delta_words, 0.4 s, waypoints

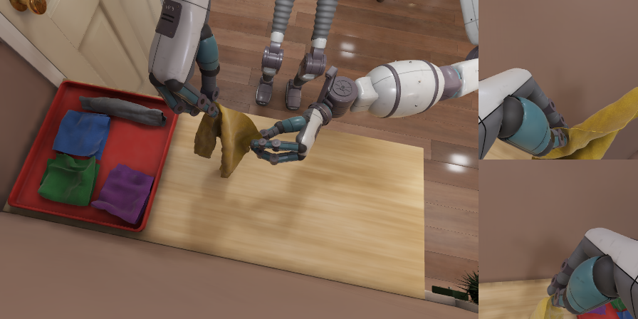R -39 394 214, 27 94 -20, -61 1 -79, 0, tips 18 52 153, 30 61 154, 4 61 155. L 63 585 220, -99 10 -11, -9 17 98, 0, tips 20 -51 153, 30 -64 155, 6 -62 154. Base. Camera 765, 3 96 29, 100 -3 0

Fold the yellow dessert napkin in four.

R left 2 down 2 ccw 5t509536483i498476489m503488493 L right 12 up 9 near 8 cw 17 tipright 1t506464483i498527487m501510494 B500500500
